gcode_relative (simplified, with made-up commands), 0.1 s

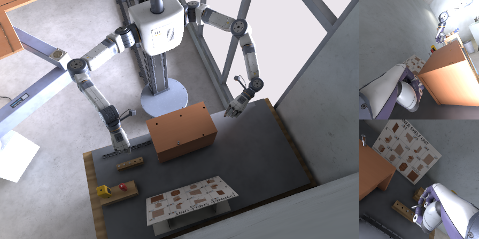R 647 -467 230, 0 0 -100, 100 -7 0, 1, tips 17 35 106, 19 57 107, 7 44 70, -10 41 61, -21 40 56. L 719 80 222, 12 -55 -83, -33 77 -55, 0, tips 21 -44 80, 18 -48 125, 6 -44 74, -10 -40 66, -22 -38 59. Base. Camera 1126 -419 1412, -38 20 -90, 46 89 0

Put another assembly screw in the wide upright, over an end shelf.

T1 G91 G1 X-4.7 Y13.8 Z19.2 A-0.1 B0.0 C0.5 S0.2
